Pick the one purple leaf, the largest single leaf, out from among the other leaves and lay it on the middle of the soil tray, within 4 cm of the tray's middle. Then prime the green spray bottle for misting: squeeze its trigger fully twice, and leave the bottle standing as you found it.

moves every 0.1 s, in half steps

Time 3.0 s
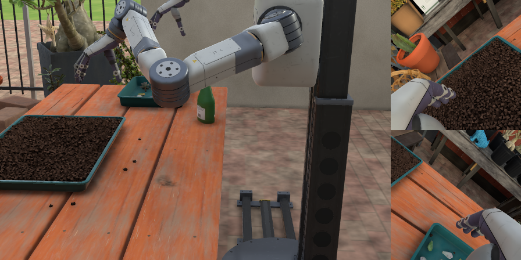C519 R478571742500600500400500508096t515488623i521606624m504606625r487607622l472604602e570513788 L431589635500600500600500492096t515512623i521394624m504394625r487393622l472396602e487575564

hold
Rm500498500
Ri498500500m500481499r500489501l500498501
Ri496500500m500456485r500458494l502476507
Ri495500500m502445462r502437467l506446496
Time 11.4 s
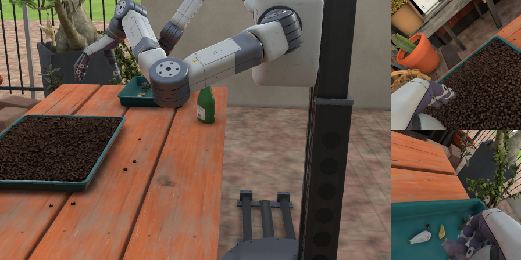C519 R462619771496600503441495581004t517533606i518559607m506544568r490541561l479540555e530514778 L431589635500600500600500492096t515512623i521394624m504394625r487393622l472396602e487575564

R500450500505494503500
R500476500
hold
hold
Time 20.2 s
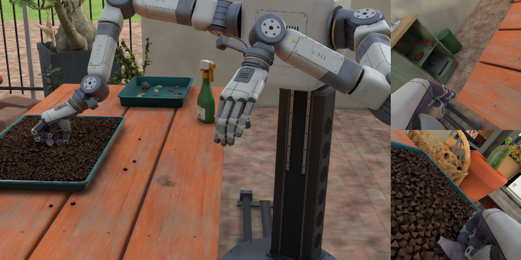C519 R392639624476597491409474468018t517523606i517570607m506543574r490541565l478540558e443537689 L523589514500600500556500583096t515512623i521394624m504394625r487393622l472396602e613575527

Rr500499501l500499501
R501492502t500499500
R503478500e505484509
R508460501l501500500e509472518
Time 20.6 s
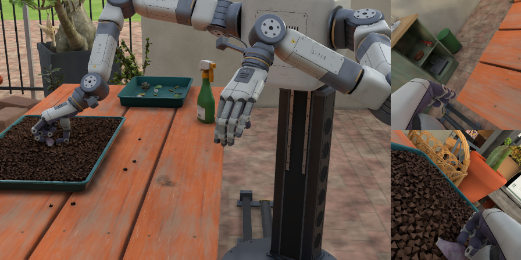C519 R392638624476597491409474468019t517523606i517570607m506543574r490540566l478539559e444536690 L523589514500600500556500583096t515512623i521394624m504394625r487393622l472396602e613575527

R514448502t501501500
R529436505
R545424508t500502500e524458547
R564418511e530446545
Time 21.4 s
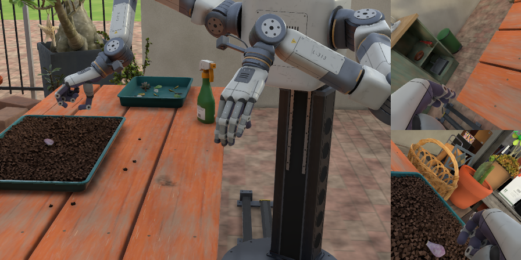C519 R411612627476597491409474468018t517524606i517570607m506543574r490540566l479539559e454517703 L523589514500600500556500583096t515512623i521394624m504394625r487393622l472396602e613575527

R519488505
hold
hold
hold
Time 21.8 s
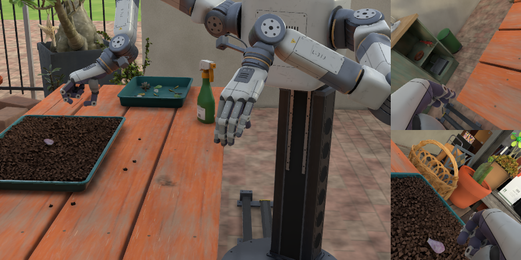C519 R415609628476597491409474468018t517524606i517570607m506543574r490540566l479539559e455515704 L523589514500600500556500583096t515512623i521394624m504394625r487393622l472396602e613575527

hold
hold
R500500500
hold
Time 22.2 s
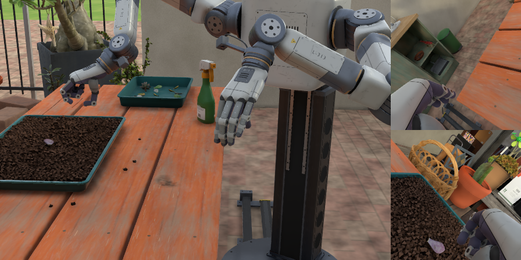C519 R415609628476597491409474468018t517524606i517570607m506543574r490540566l479539559e455515704 L523589514500600500556500583096t515512623i521394624m504394625r487393622l472396602e613575527

hold
hold
hold
hold
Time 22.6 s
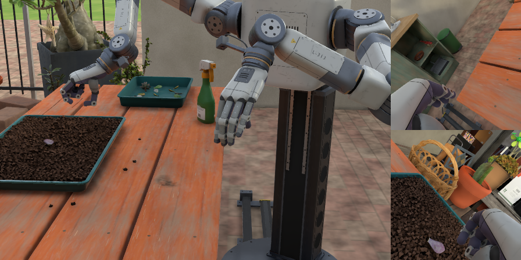C519 R415609628476597491409474468018t517524606i517570607m506543574r490540566l479539559e455515704 L523589514500600500556500583096t515512623i521394624m504394625r487393622l472396602e613575527

hold
hold
hold
hold
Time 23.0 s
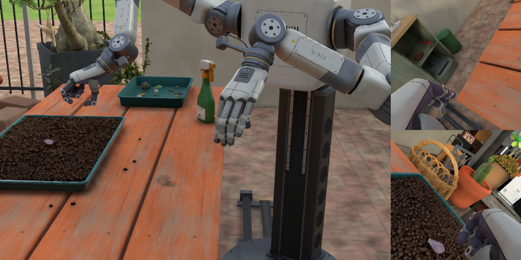C519 R415609628476597491409474468018t517524606i517570607m506543574r490540566l479539559e455515704 L523589514500600500556500583096t515512623i521394624m504394625r487393622l472396602e613575527

hold
hold
hold
hold
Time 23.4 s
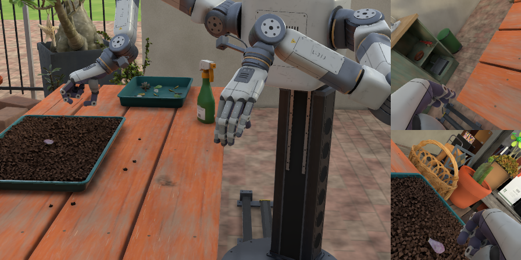C519 R415609628476597491409474468018t517524606i517570607m506543574r490540566l479539559e455515704 L523589514500600500556500583096t515512623i521394624m504394625r487393622l472396602e613575527

hold
hold
hold
hold
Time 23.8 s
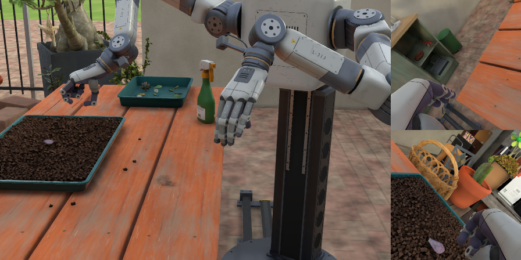C519 R415609628476597491409474468018t517524606i517570607m506543574r490540566l479539559e455515704 L523589514500600500556500583096t515512623i521394624m504394625r487393622l472396602e613575527

hold
hold
hold
hold
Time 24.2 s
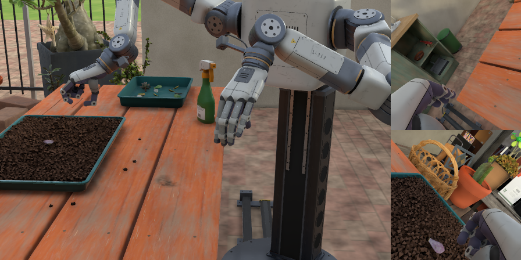C519 R415609628476597491409474468018t517524606i517570607m506543574r490540566l479539559e455515704 L523589514500600500556500583096t515512623i521394624m504394625r487393622l472396602e613575527

hold
hold
hold
hold
B499499500
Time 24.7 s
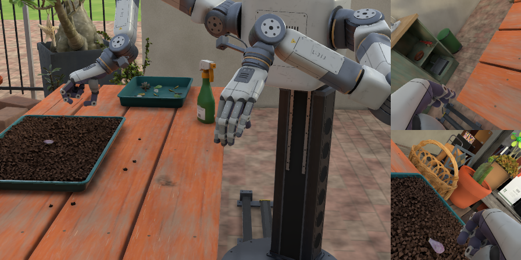C519 R415609628476597491409474468018t517524606i517570607m506543574r490540566l479539559e455515704 L523589514500600500556500583096t515512623i521394624m504394625r487393622l472396602e613575527

B495497502
B489494506
B483491510
B477487513
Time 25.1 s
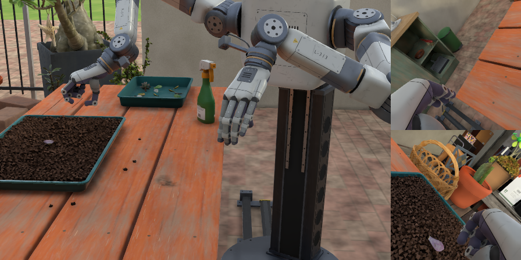C519 R416609629476597491409474466018t517524606i517570607m506543574r490540566l479539559e454515706 L526589517500600500555500583096t515512623i521394624m504394625r487393622l472396602e615575532

B472484515
B466481518
B460479521
B454477524
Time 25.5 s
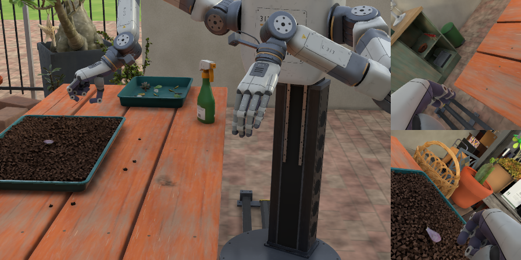C519 R418609637477597490411474462018t517524606i517570607m506543574r490540566l479539559e453515715 L534589531500600500551500586096t515512623i521394624m504394625r487393622l472396602e623575550

B450476526
R501498502 B445475528
B441474530
B438474532
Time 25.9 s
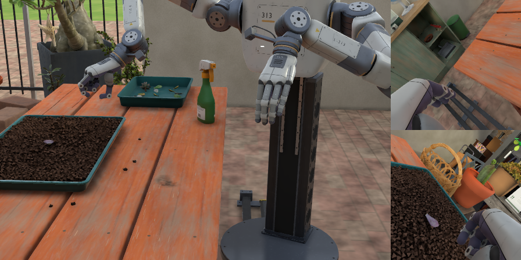C519 R425609649477597488415474454018t517524606i517570607m506543574r490540566l479539559e452515730 L548589552500600500543500590096t515512623i521394624m504394625r487393622l472396602e635575579

B434475533
B433476533
B430476534
B429478534
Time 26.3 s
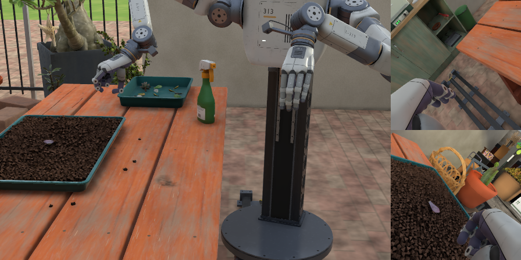C519 R433609664479597486420474446018t517524606i517570607m506543574r490540566l479539559e453515747 L566589580500600500534500594096t515512623i521394624m504394625r487393622l472396602e650575615

B429481534
B430483533
B432485533
B434487531
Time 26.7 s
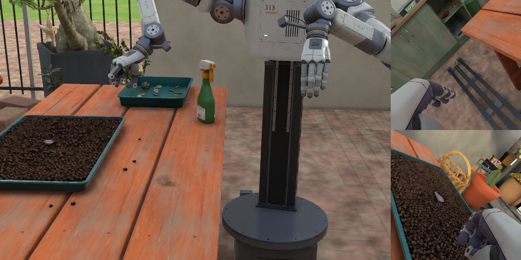C519 R443609680480597483426474438018t517524606i517570607m506543574r490540566l479539559e454515764 L584589610500600500525500597096t515512623i521394624m504394625r487393622l472396602e664575653

B436489530
B440491528
B444493527
B449495524
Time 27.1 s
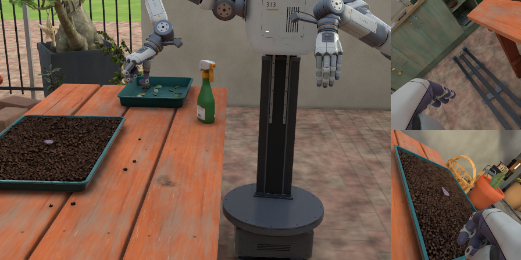C519 R453609694482597482431474432018t517524606i517570607m506543574r490540566l479539559e457515779 L599589636500600500516500599096t515512623i521394624m504394625r487393622l472396602e675575686

B455496521
B461497519
B466499516
B473499513
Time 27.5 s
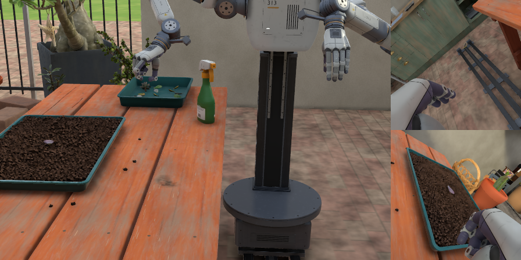C519 R459609702483597481435474429018t517524606i517570607m506543574r490540566l479539559e459515789 L608589653500600500511500599096t515512623i521394624m504394625r487393622l472396602e682575708

B480499510
B487500506
B493500503
hold
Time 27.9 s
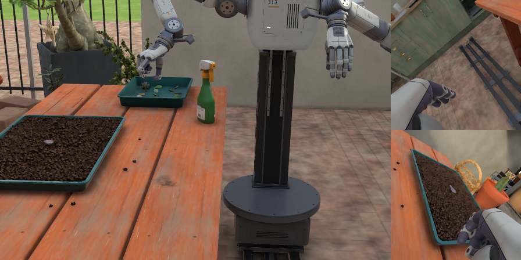C519 R463609707483597480437474427018t517524606i517570607m506543574r490540566l479539559e460515792 L613589661500600500508500600096t515512623i521394624m504394625r487393622l472396602e685575716

hold
hold
hold
hold
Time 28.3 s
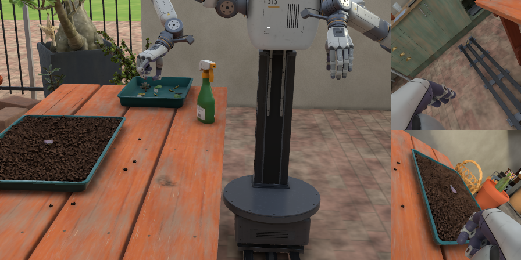C519 R463609706483597480437474427018t517524606i517570607m506543574r490540566l479539559e460515792 L613589661500600500508500600096t515512623i521394624m504394625r487393622l472396602e684575716

hold
Li499500500m500510500r500504501
Li497500500m500534493r500524499l501512505
Li495500500m501555471r501558481l504543504
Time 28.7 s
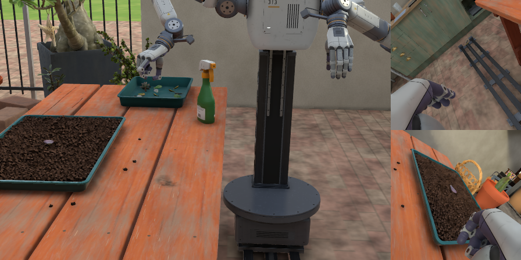C519 R463609707483597480437474427018t517524606i517570607m506543574r490540566l479539559e460515792 L613589661500600500508500600096t515512623i520394624m504408625r488401623l472398604e684575716

Li495500500m502549457r502559455l507563480
Lm502527462r503538450l506550456
Lm501508480r501510465l503522458
Lm500502492r501501486l500502476
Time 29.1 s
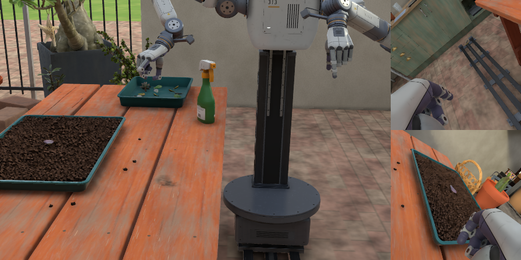C519 R463609707483597480437474427018t517524606i517570607m506543574r490540566l479539559e460515792 L613589661500600500508500600072t515512623i515395624m506456580r490460572l479463568e684575716

Lm500500495
Lm500500496r500500498l500499497
Ll501499498
hold
hold
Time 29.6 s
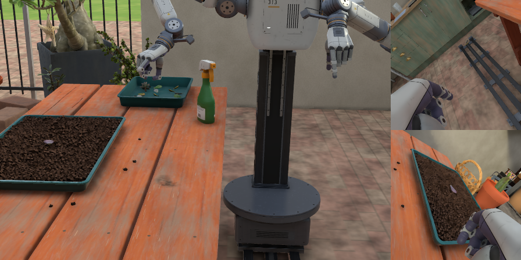C519 R463609707483597480437474427018t517524606i517570607m506543574r490540566l479539559e460515792 L613589661500600500508500600072t515512623i515395624m506457575r490460566l479461560e685575716

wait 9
L477504497495498507500t500490502i500510502
L455508495490494514500t500488502
L428512495487490522500t500493501i500509501
L413516499484490527500t500497500i500505500
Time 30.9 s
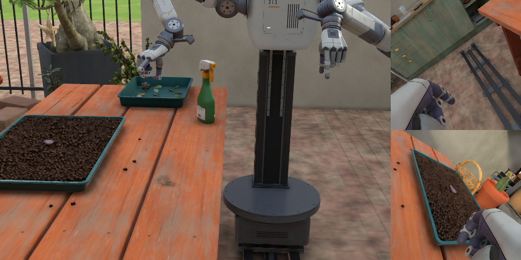C519 R463609707483597480437474427018t517524606i517570607m506543574r490540566l479539559e460515792 L605590660492599494504506600056t515502625i515405626m506457575r490460566l479461560e680578716

L406518508482490531500t500498500
L403518517483490533500t500501500i500501500
L409516524485492535500t500493501i500508501m500500499r500500499l500500499e457546509
L409516530485492537500t500498500i500499500m500499500r500499500l500500499e460548514
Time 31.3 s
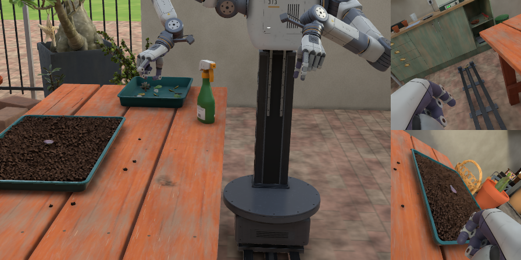C519 R463609707483597480437474427018t517524606i517570607m506543574r490540566l479539559e460515792 L585593662471594482495517598053t515501625i515409626m506457574r490460566l479461560e671588717

L414514535485494537500t500494500i500507500m500500499r500500499e458550518
L415512541485494537500t500487500i501514500m500500497r500500497l500500498e457556525
L420512546488494538500t500502499i500497499m500501500r500500501l500500501e458556529
L425510552490494538500m500500501r500500501
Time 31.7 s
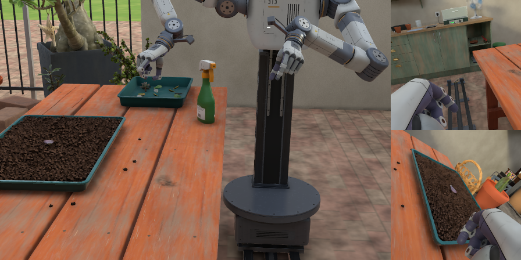C519 R463609707483597480437474427018t517524606i517570607m506543574r490540566l479539559e460515792 L569595668452584473487524596038t515491625i516419626m506456572r490460564l479461558e663598721

L429510555492496538500
L434508556492496538500i500496500
L438508558492496538500
L440506562492496538500e465552548
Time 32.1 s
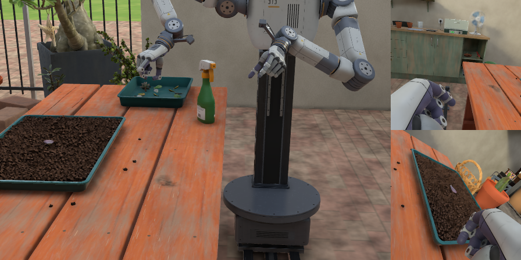C519 R463609707483597480437474427018t517524606i517570607m506543574r490540566l479539559e460515792 L553597680432564466476525594052t515499624i515407625m506457574r490460566l478461560e654610730

L445506563492496540500e467550551
L449506564492496540500e468548557
L453508566494496539500
L457508565493496537500
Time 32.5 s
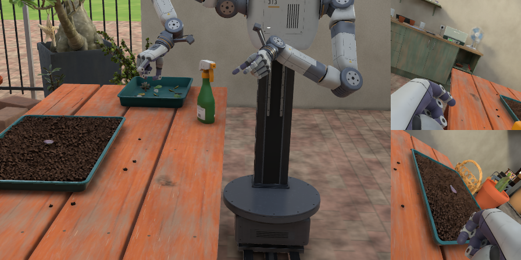C519 R463609707483597480437474427018t517524606i517570607m506543574r490540566l479539559e460515792 L542597693418542461467522592053t515499624i515407625m506456574r490460566l478461560e647619741

L463510564493496537500
L469512561493498535500e481534563
L475514552495498531500e488526552
L484510539496498525500e490518540
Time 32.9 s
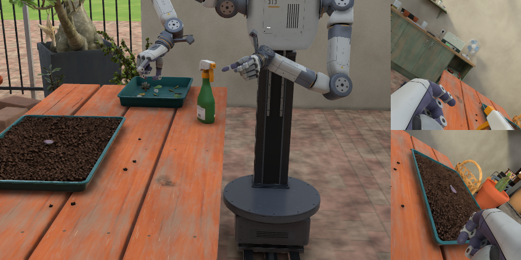C519 R463609707483597480437474427018t517524606i517570607m506543574r490540566l479539559e460515792 L535598705411520458461517590053t515499624i515407625m506456574r490460566l478461560e643627754

L491508524
hold
hold
L500500498
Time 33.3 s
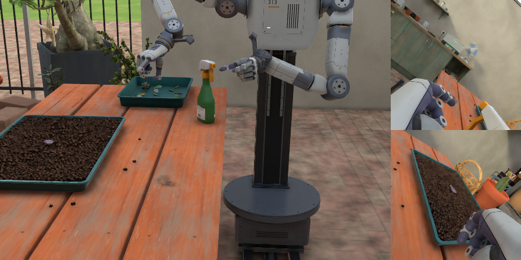C519 R463609707483597480437474427018t517524606i517570607m506543574r490540566l479539559e460515792 L534599708411514457459515590053t515499624i515407625m506456574r490460566l478461560e642628757

hold
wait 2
L500500498
hold
hold
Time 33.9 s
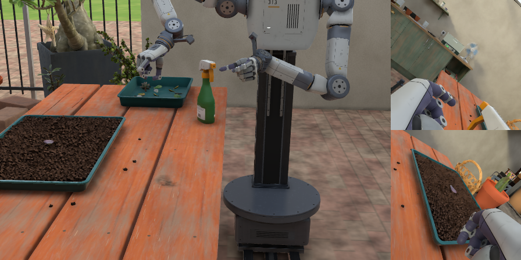C519 R463609707483597480437474427018t517524606i517570607m506543574r490540566l479539559e460515792 L534599708411514457459516590053t515499624i515407625m506456574r490460566l478461560e642628757

hold
L487502492
L469504484e474492488
L452508477e462478465
L446510474e459466445
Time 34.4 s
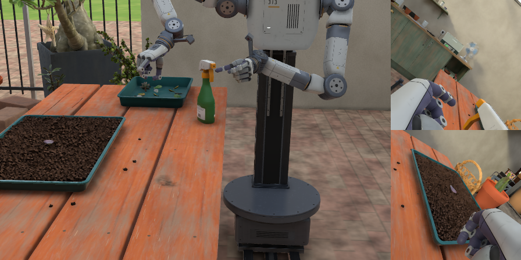C519 R463609707483597480437474427018t517524606i517570607m506543574r490540566l479539559e460515792 L529600705411514457459516590053t515499624i515407625m506456574r490460566l478461560e638626754

L447508474e461462441
L454506477e464464449
L465506483e472470462
L474504488e478476475
